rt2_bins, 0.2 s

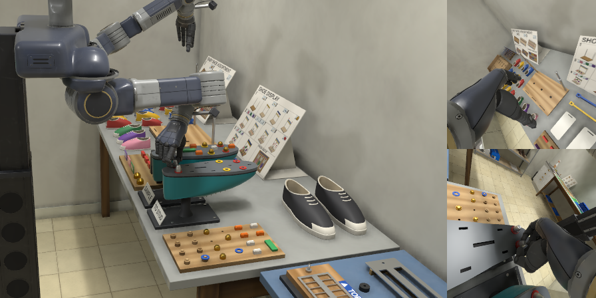R 344 11 152, -4 -4 -100, -65 -76 6, 5, tips 18 32 106, 18 61 107, 7 43 74, -10 40 65, -22 39 59. L 539 559 429, -1 0 -100, -34 -94 0, 96, tips 15 12 123, 21 -106 124, 4 -106 125, -13 -107 122, -28 -104 102. Base. Camera -43 -1451 753, 33 88 -33, 94 -33 6

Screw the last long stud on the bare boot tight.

0 128 129 128 128 127 86 255 128 132 127 129 125 127 128 128 127 128 128 127 129 129 127 128 128 128 128 128 128 0 128 128 128 128 128 128 128 128 128 128 128 128 128 128 128 128 128 128
